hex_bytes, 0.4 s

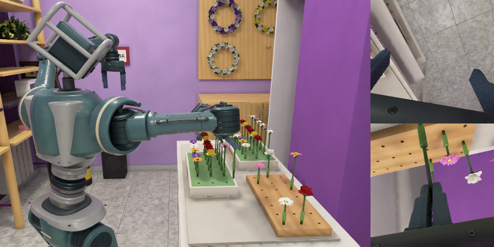R 210 397 1087, 71 70 1, -3 1 100, 4. L -338 174 1300, 0 100 0, -83 0 55, 110. Base. Camera 639, 0 26 96, 100 0 0

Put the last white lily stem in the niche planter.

9328E279A800800800FFF800800800800800800000800800800
